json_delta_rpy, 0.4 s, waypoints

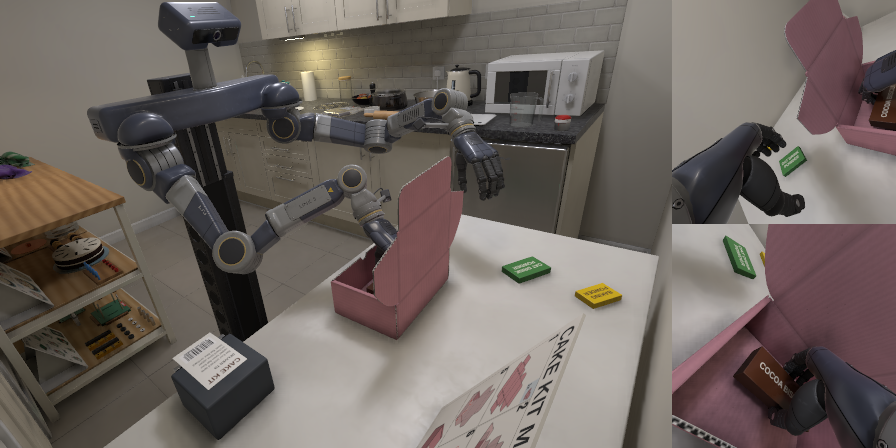R 600 5 44, 4 -26 -96, 100 3 4, 44, tips 15 18 124, 21 77 125, 4 77 125, -12 77 121, -28 74 109. L 669 262 173, 14 -10 -98, -81 56 -17, 73, tips 15 -3 124, 21 -90 125, 4 -91 125, -12 -91 122, -28 -93 108. Base. Camera 996 -574 546, -62 65 -45, 76 64 -11

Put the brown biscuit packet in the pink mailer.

{"right": {"position": {"x": 0.1, "y": -0.7, "z": -21.5}, "rotation": {"roll": 0.0, "pitch": -0.1, "yaw": 0.0}, "grip": 0.32, "thumb": {"thumb_x": -0.5, "thumb_y": 2.4, "thumb_z": 0.0}, "index": {"index_x": 0.0, "index_y": -1.0, "index_z": 0.0}, "middle": {"middle_x": 0.1, "middle_y": -0.5, "middle_z": 0.0}, "ring": {"ring_x": -0.2, "ring_y": 0.0, "ring_z": 0.0}, "little": {"little_x": 0.1, "little_y": -0.1, "little_z": 0.0}}, "left": {"position": {"x": 0.0, "y": 0.2, "z": 0.0}, "thumb": {"thumb_x": 0.0, "thumb_y": 0.1, "thumb_z": 0.0}, "index": {"index_x": 0.0, "index_y": -0.2, "index_z": 0.0}, "middle": {"middle_x": 0.0, "middle_y": -0.2, "middle_z": 0.0}, "ring": {"ring_x": 0.0, "ring_y": 0.0, "ring_z": -0.1}, "little": {"little_x": 0.1, "little_y": -0.5, "little_z": 0.1}}}
